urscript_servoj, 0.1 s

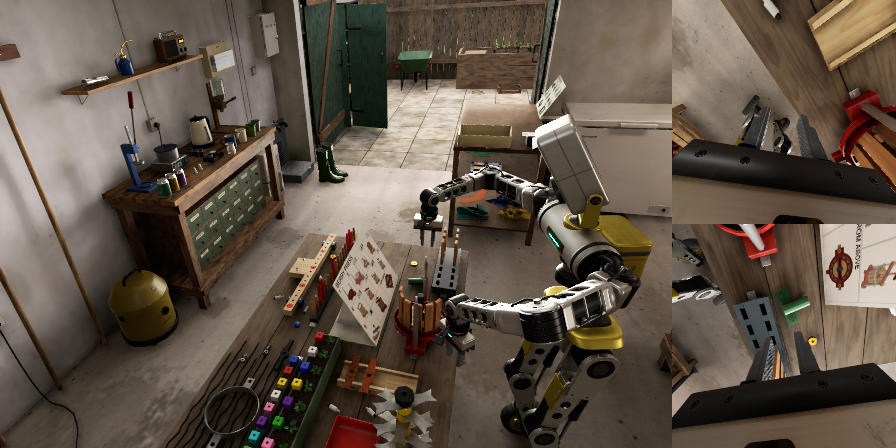R joints 79 70 -83 99 86 -87 -45, 431 -374 984, 1 0 -100, 96 -28 1, 29. L joints 102 36 -126 104 -87 60 -88, 421 169 914, -1 0 -100, 46 -89 0, 38. Torso joints 473. Base. Camera 676 1101 1966, 7 -86 -51, -100 -4 -7
servoj([1.3860, 1.2284, -1.4524, 1.7338, 1.4991, -1.5150, -0.7875]) # right
rq_move(188) # right
servoj([1.7756, 0.6368, -2.1940, 1.8222, -1.5155, 1.0489, -1.5424]) # left
rq_move(166) # left
set_torso([0.473])
set_base([0.000, 0.000, 0.0000])

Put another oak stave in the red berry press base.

servoj([1.3461, 1.3787, -1.4482, 1.7819, 1.5087, -1.4766, -0.8877]) # right
servoj([1.7756, 0.6364, -2.1943, 1.8224, -1.5162, 1.0490, -1.5415]) # left
